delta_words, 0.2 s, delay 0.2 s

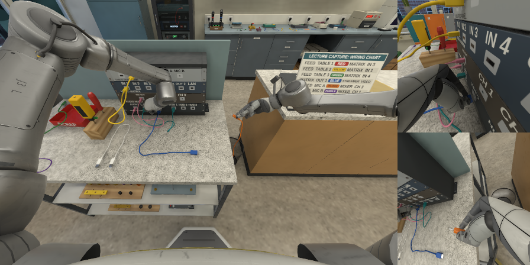R 184 412 477, -85 43 -30, 1 59 81, 2, tips 16 35 134, 18 58 136, 7 48 67, -11 47 60. L -237 480 611, 4 86 51, 100 -4 0, 0, tips 17 -39 133, 18 -59 134, 7 -49 67, -11 -47 60. Base. Head 0 48. Camera 1410, 0 74 67, 100 0 0

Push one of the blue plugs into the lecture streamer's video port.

R down 1 away 1 tipaway 0 close 2t504516495i503483493m500500500r500501500 L left 1 down 1 away 10 tipaway 0t503471487i505525487m500500500r500500500 B500500500 E500499
